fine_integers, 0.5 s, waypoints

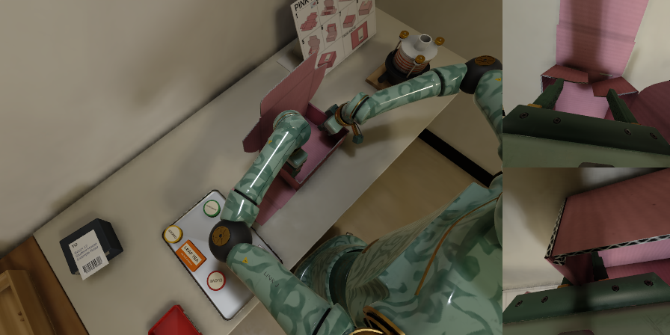R 532 -209 23, 41 1 -91, -12 99 -5, 20. L 489 27 87, 0 0 -100, 100 10 0, 81. Base. Camera 287 287 827, 32 -22 -92, -62 -79 -3
53186,-20897,2345,-1821,27082,-294,2011,48874,2653,8687,21101,23243,13,8071,0,0,0

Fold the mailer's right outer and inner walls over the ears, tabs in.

53342,-20850,2907,-1735,26861,-518,2311,48766,2722,7470,21069,23271,71,8190,-1,9,5
